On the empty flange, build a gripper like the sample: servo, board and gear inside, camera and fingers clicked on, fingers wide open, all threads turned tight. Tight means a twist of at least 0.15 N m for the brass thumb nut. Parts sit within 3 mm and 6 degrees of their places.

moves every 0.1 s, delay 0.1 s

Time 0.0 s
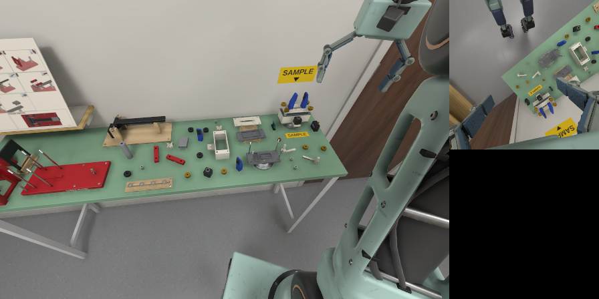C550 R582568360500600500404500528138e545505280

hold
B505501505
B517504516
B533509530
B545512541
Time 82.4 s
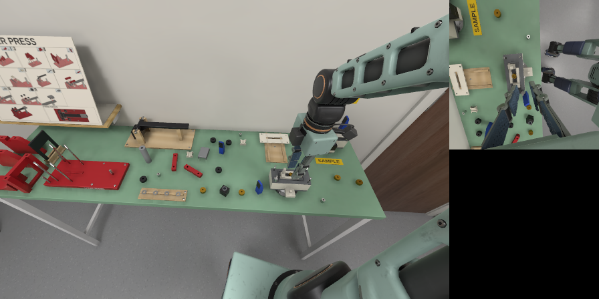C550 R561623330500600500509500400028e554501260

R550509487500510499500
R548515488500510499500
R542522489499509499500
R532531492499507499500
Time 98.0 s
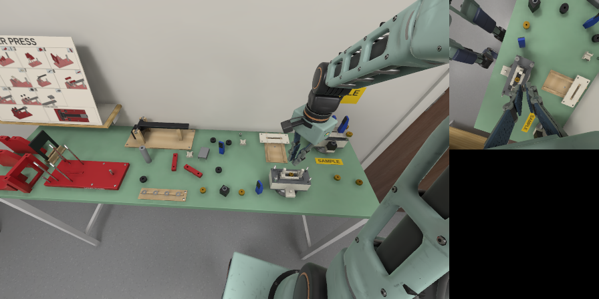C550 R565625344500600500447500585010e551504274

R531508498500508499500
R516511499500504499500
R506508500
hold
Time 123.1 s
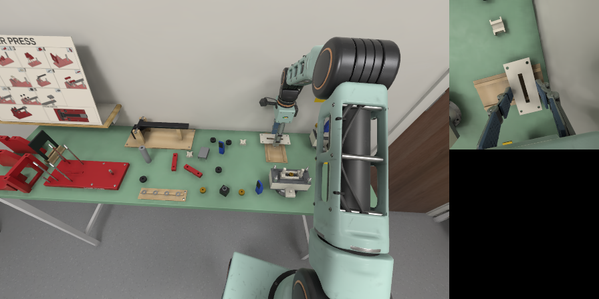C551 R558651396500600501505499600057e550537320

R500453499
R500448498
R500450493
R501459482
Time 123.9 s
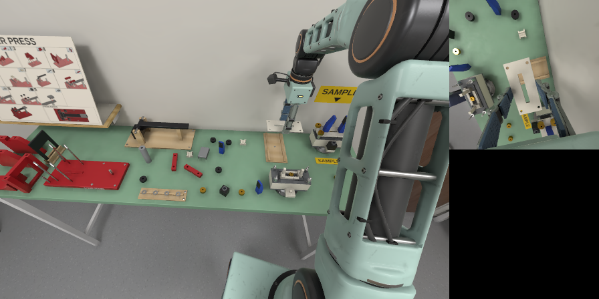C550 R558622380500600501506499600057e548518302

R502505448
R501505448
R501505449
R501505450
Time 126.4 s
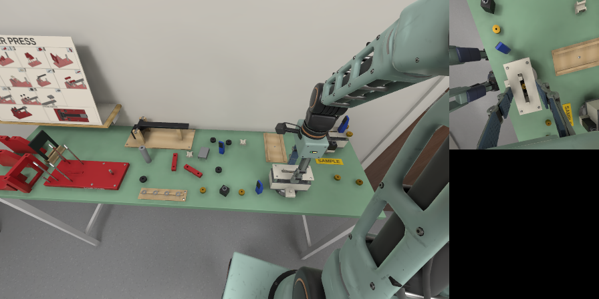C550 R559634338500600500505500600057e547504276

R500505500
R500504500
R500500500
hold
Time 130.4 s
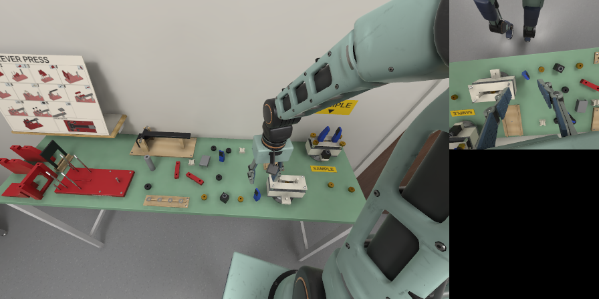C550 R531639334501600501405501469066e545504277

R474505496500449500500
R474509496500450500500
R477515496499454500500
R483527497499465500500
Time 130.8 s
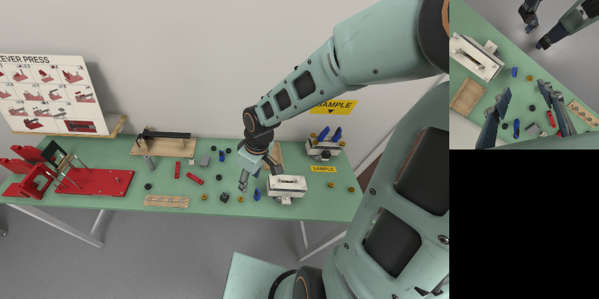C550 R521644332501600500452501412066e545506282

R488536499500478501500
R494535499500489501500
R498527499
R500514499
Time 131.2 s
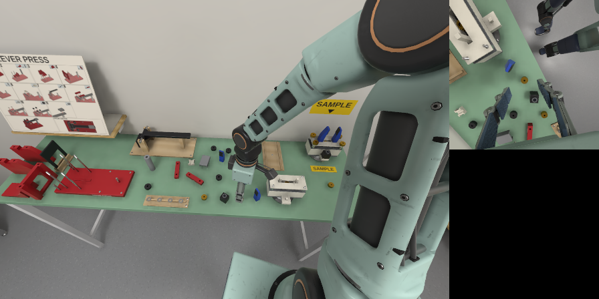C551 R517658331501600500472500404066e544513295

R501504499501500500500
hold
hold
R500507501500500500468
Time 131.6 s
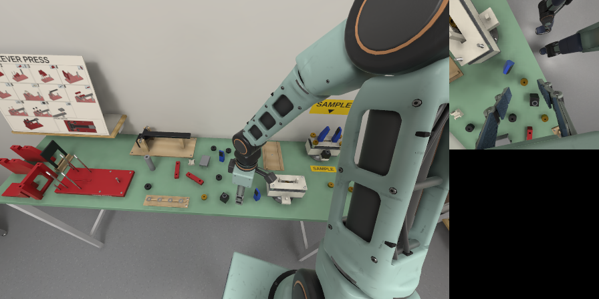C550 R517659331501600501472501404066e543513295

R500515501
R500520500
R500521500
R499520500
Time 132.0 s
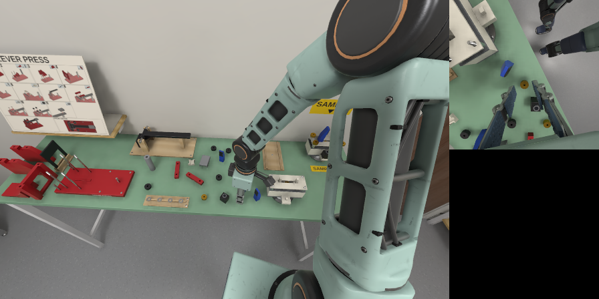C550 R517666331500600500472501404035e541516300

R500516500500501500500
R501509500
R500502500500500500500
hold
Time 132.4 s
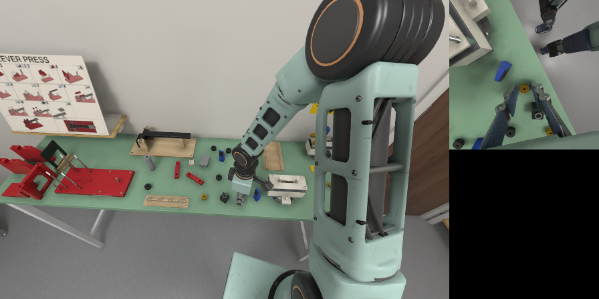C550 R517671331500600500471500404034e538520305

hold
R500500500500500500478
hold
hold
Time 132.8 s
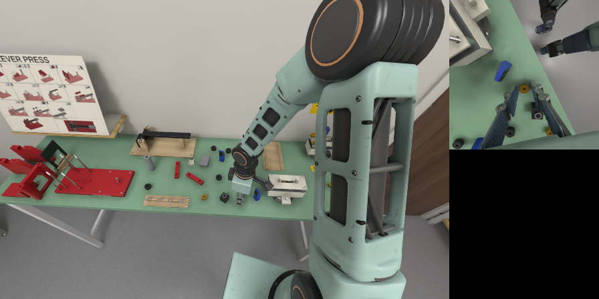C550 R517671331500600500472500404023e538520305

hold
hold
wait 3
R500498500
R500490500
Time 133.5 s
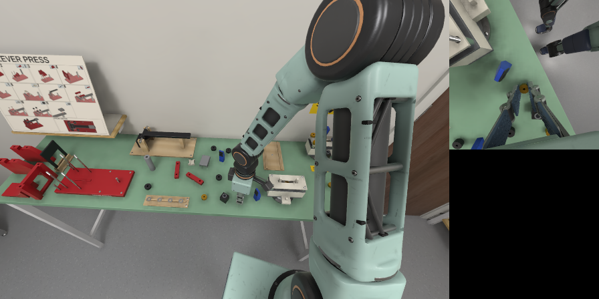C550 R517671331500600500472500404020e539520305

R500479500
R500465500
R500454500500499500500
R502450500500494500500
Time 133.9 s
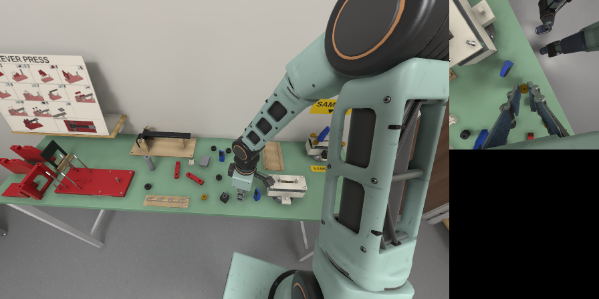C551 R517660331501600501472501404020e544512293

R505453500499488500500
R511464501499475500500
R516476502499462500500
R519489503499454500500
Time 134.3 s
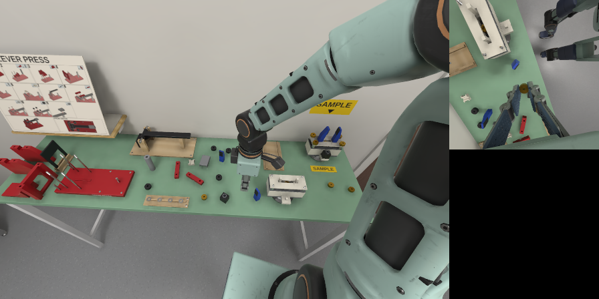C550 R521642331501600501499501400020e550505280

R520497503499451500500
R521500502500451500500
R521500502500450500500
R521500502500450500500
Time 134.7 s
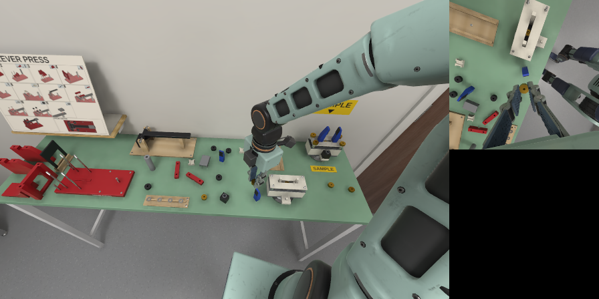C551 R530640332500600500567500425020e558506279

R521500503500450500500
R521500502500451500500
R520500502500451500500e530509499
R519501502500453500500e535512499
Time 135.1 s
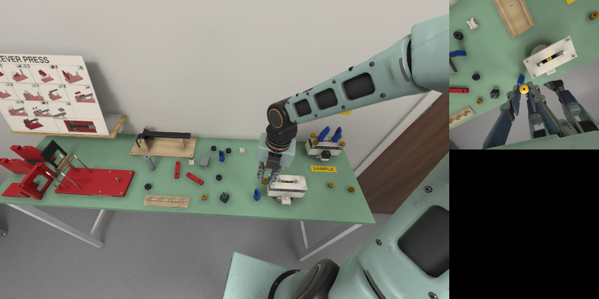C550 R538640333500600500598499482020e566508278

R517502501500459500500e542518500
R512506501500472500500e539521504
R507510501500485500500e528519508
R502508501500494500500e514511506
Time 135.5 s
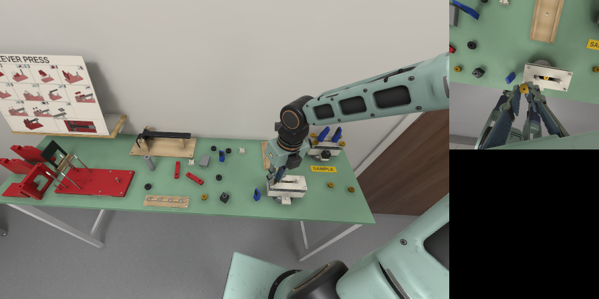C550 R545642334500600499591500542020e585517280

Re503503502
hold
hold
R500500500500500500500
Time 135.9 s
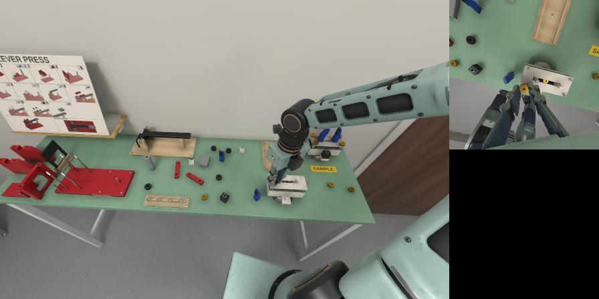C550 R545643334501600499589500545020e586518280

R500502500
R500504500
R500506500
R500506500
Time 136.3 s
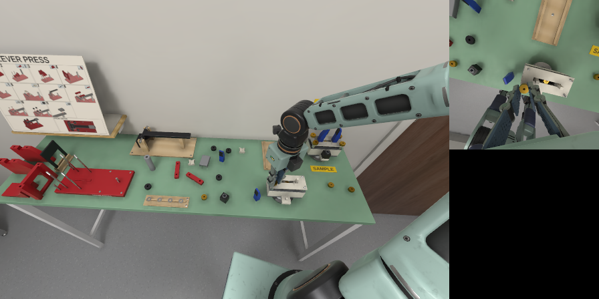C550 R545645334501600499589500545020e586518281

R500506499
R500505500
R500505500
R500504500
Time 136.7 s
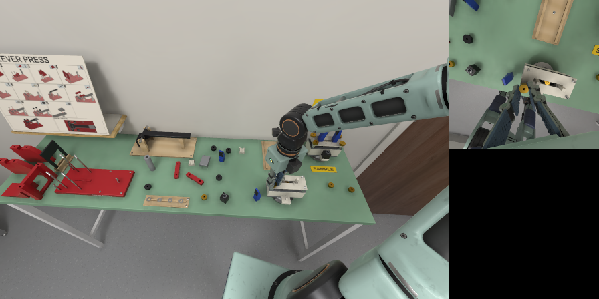C550 R545647334501600499589500545020e586519283

R500500500
hold
hold
hold
hold
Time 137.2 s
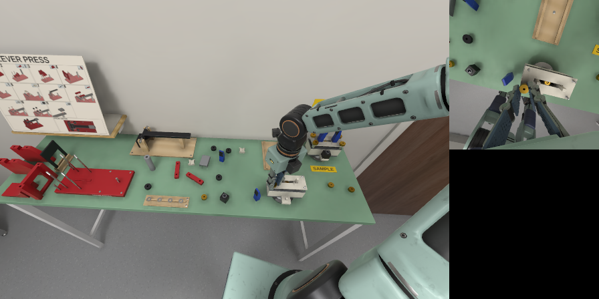C550 R545647334501600499589500545020e586519283

hold
R500500500500524500507
R500500500500549500500
R500500500500558499500
R500500500500560499500
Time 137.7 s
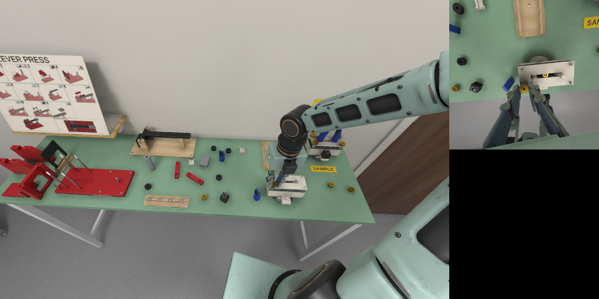C550 R545647334500600500599500488020e579515282

R500500500500559499500
R500500500500559499500
R500500500500558499500
R500500500500558499500
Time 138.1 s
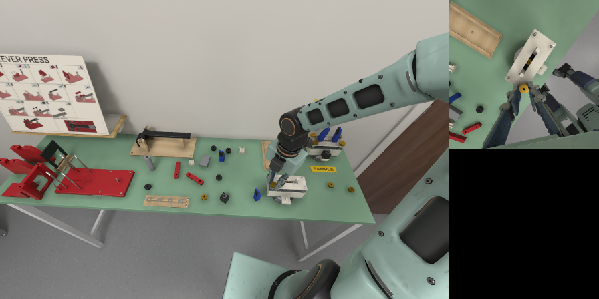C550 R545647334500600500553500415020e568510282

R500500500500560499500
R500500500500559499500
R500500500500559500500
R500500500500559500500
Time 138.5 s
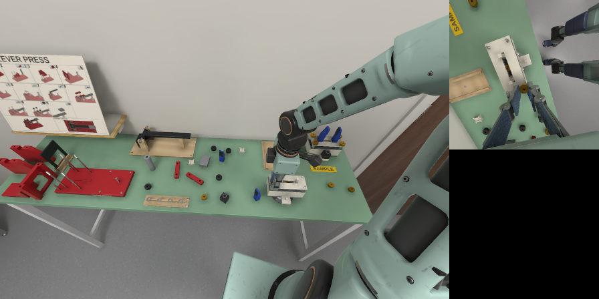C550 R545647334501600500466500406020e559508282

R500500500500558499500
R500500500500559499500
R500500500500559500500
R500500500501558500500
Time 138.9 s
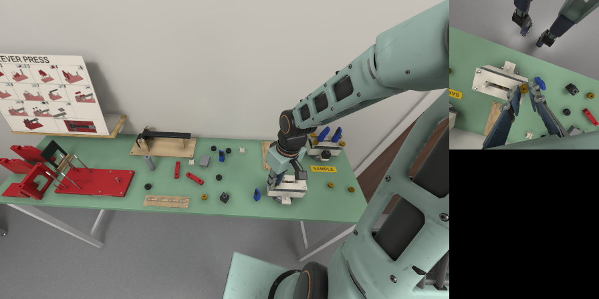C550 R545647334501600499410500457020e554507282

R500500500501558500500
R500500500500559500500
R500500501500560500500
R500500500500559500500e492500500
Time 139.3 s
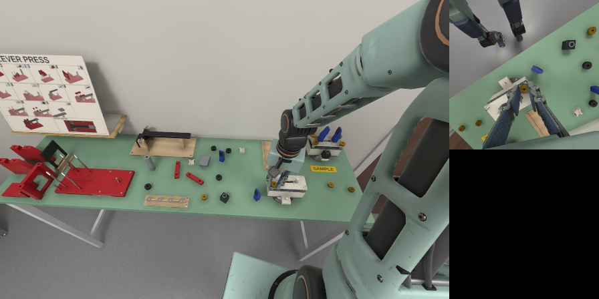C550 R545647334500600500415500553020e547506282

R500500500500560500500
R500500500500559500500
R500500500500559499500
R500500500500559499500
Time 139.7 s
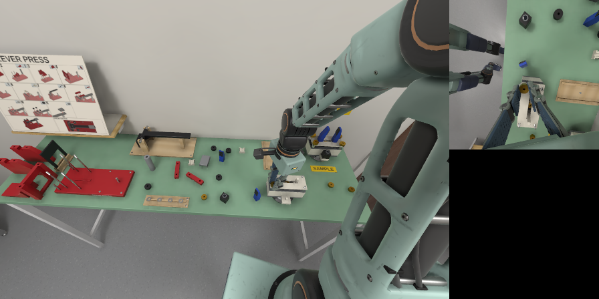C550 R545647334500600500489500599020e543506282

R500500500500560500500
R500500500500559500500
R500500500500559499500
R499500500500558499500
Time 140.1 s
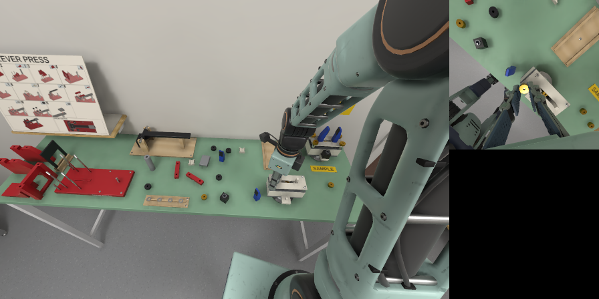C550 R545647334500600500571500570020e538506283

R500500500500559500500
R500500500500555500500
R499499500500534499500
R499499500500511499500
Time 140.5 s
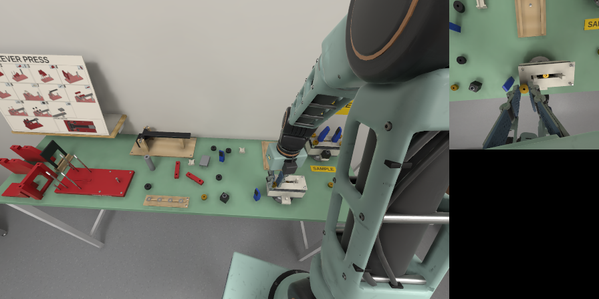C551 R545647334500600500600500504020e534507283

hold
hold
R500500500500500501510
R500500500500500501505
hold
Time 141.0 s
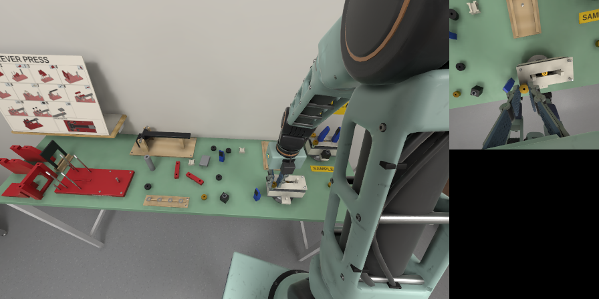C550 R545647334500600500600500502020e534507283

hold
hold
hold
hold
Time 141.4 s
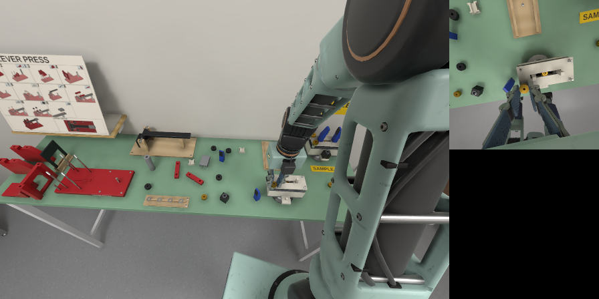C550 R545647334500600500600500503025e534507283

R500500500
R500500500500487500500
R500500500500463500500
R500500500500447500500
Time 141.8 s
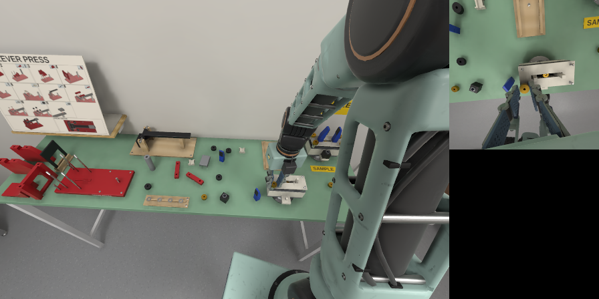C550 R545647334500600500596500528025e535507283

R500500500500441500500
R500500500500441500500e515498499
R500499500500441501500
R501499500500441501500
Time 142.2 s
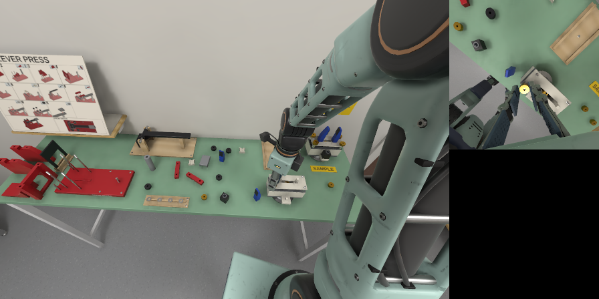C550 R545647334500600500539500592025e541506283

R500500500500440500500
R500501500500441500500
R500500500500441500500
R500500500500441500500
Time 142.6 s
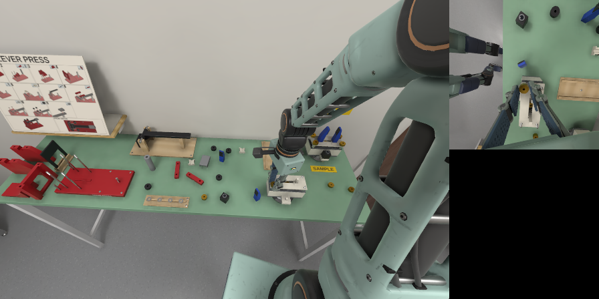C550 R545647334501600500462500592025e544506282

R500500500500441500500
R500500500499440501500
R500500500499441501500
R500500500500441500500
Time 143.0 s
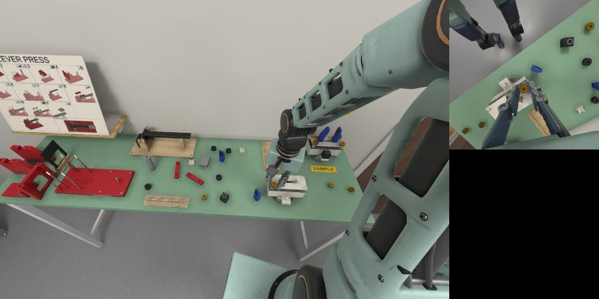C550 R545647334500600500402500517025e550507282

R500500500500441500500
R500500500500440500500
R500500500500440500500
R500500499500440500500
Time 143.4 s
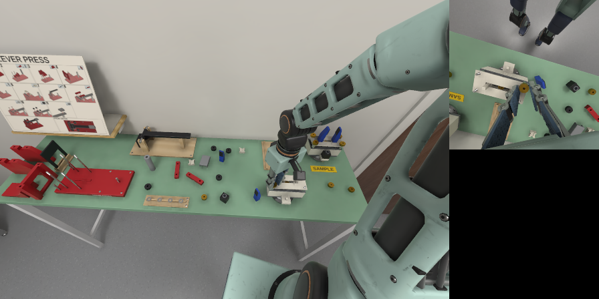C551 R545647334501600500426501433025e555507282

R500500500500442500500
R500501500500441500500e520505500
R500501500500441500500
R500500500500441501500
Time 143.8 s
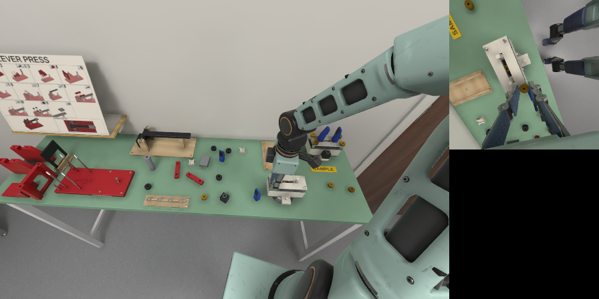C551 R545647334501600500505500400025e563509282

R500500500499441500500
R500500500500442500500
R500500500500441500500
R500500500500441500500
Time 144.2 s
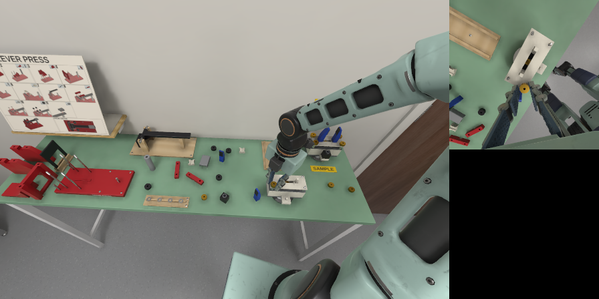C550 R545647334501600500582499442025e572512282

R500500500500442500500
R500500500500441500500
R500501500500441500500
R500501500500454500500
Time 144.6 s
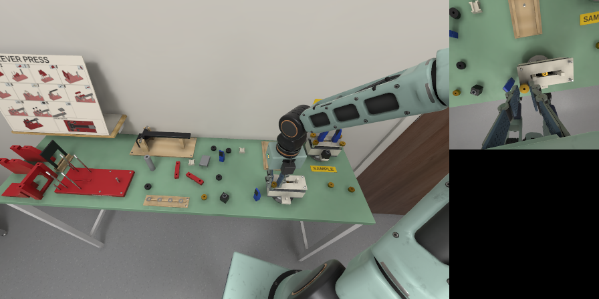C550 R545647334501600500596499528025e583517283

R501500500499479500500
R500500500499495500500
hold
R500500500
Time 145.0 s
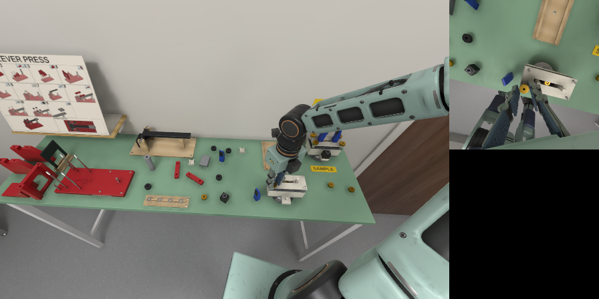C550 R545647334501600499589499546025e586519283

R500500500500501500492
hold
R500500500
hold
R500500500501513500500
